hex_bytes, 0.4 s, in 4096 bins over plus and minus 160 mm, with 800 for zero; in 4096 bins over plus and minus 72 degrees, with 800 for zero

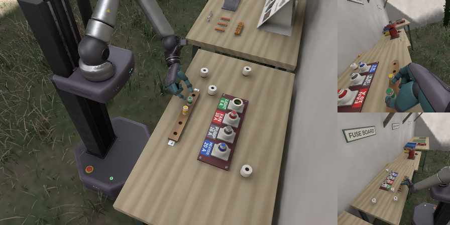R 79 779 700, 64 59 -50, -62 0 -78, 22, tips 15 21 124, 15 72 125, 6 43 74, -10 41 66, -22 39 59. Base. Camera 848, 0 79 61, 100 0 0

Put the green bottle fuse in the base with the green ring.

7917FF8C28007F6800D427FE80C8037F97E87FC800800800800800800800800800800800800
